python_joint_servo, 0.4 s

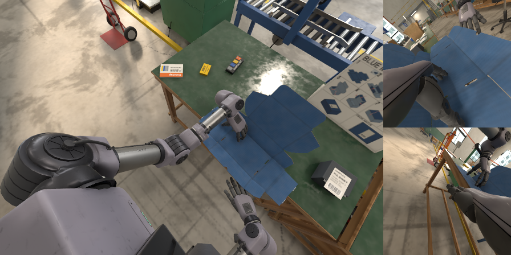R joints -22 0 117 38 -74 -63, 306 -155 779, 5 10 -99, 51 85 11, 28, tips 56 104 74, 30 143 97, 5 150 106, -20 144 98, -44 120 89. L joints 29 -8 69 31 -93 -82, 543 93 834, 1 -2 -100, -3 100 -2, 96, tips 16 13 123, 26 -108 124, 5 -107 124, -16 -106 122, -40 -102 103. Torso joints 510. Base. Camera 198 41 1597, 25 27 -93, 73 -68 0
right.servo_j([-0.380, -0.003, 2.041, 0.662, -1.283, -1.099])
right.gripper.move(0.028)
right.move_thumb(0.056, 0.104, 0.074)
right.move_index(0.030, 0.143, 0.097)
right.move_middle(0.005, 0.150, 0.106)
right.move_ring(-0.020, 0.144, 0.098)
right.move_little(-0.044, 0.120, 0.089)
left.servo_j([0.514, -0.144, 1.197, 0.542, -1.622, -1.425])
left.gripper.move(0.096)
left.move_thumb(0.016, 0.013, 0.123)
left.move_index(0.026, -0.108, 0.124)
left.move_middle(0.005, -0.107, 0.124)
left.move_ring(-0.016, -0.106, 0.122)
left.move_little(-0.040, -0.102, 0.103)
torso.move(0.510)
base.move(0.000, 0.000, 0.000)

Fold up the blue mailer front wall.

right.servo_j([-0.273, -0.102, 2.189, 0.470, -1.573, -0.985])
right.move_middle(0.005, 0.153, 0.102)
right.move_ring(-0.020, 0.145, 0.097)
right.move_little(-0.045, 0.123, 0.083)
left.servo_j([0.507, -0.151, 1.173, 0.509, -1.605, -1.427])
left.move_thumb(0.014, 0.012, 0.123)
left.move_index(0.026, -0.107, 0.125)
left.move_middle(0.005, -0.106, 0.127)
